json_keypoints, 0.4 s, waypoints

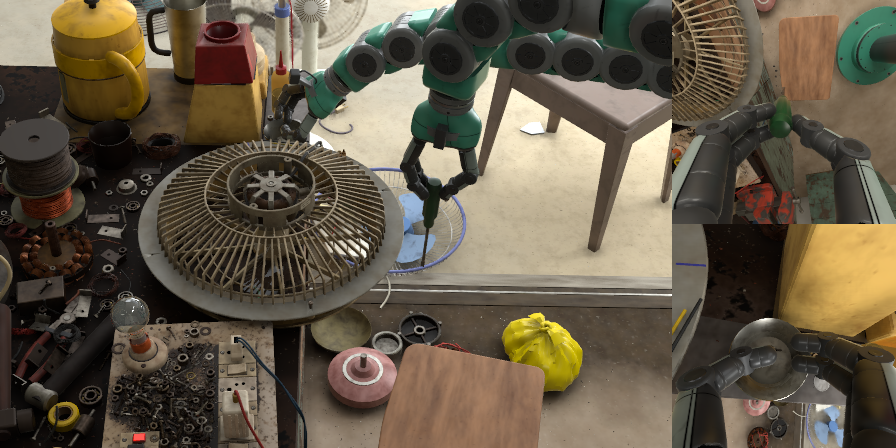R 1030 -185 40, 66 15 -73, 47 -85 25, 12, tips 0 -15 129, 12 14 131, -12 14 131. L 650 151 271, 4 0 -100, -100 -3 -4, 12, tips 0 14 145, 12 -16 146, -12 -13 146. Camera 435 1195 1163, 24 -70 -67, -94 -35 3
{"right": {"points": [950.6, -202.7, 128.0, 1022.7, -171.3, 36.0, 1037.7, -198.3, 44.1], "thumb": [0.0, -15.1, 129.4], "index": [11.5, 14.2, 130.8], "middle": [-11.5, 13.9, 130.7]}, "left": {"points": [645.5, 150.3, 391.3, 634.0, 150.1, 270.8, 665.5, 150.9, 271.9], "thumb": [0.0, 14.1, 145.2], "index": [11.5, -15.7, 146.3], "middle": [-11.5, -13.4, 146.1]}}

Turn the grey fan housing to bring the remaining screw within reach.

{"right": {"points": [942.0, -190.7, 180.8, 1015.2, -162.6, 88.6, 1028.5, -190.9, 96.2], "thumb": [0.0, -15.8, 129.5], "index": [11.5, 14.3, 130.7], "middle": [-11.5, 13.5, 130.6]}, "left": {"points": [617.5, 227.7, 391.5, 611.7, 227.6, 271.2, 631.9, 228.2, 272.0], "thumb": [0.0, -5.8, 135.2], "index": [11.5, 1.9, 139.2], "middle": [-11.5, 0.7, 140.0]}}
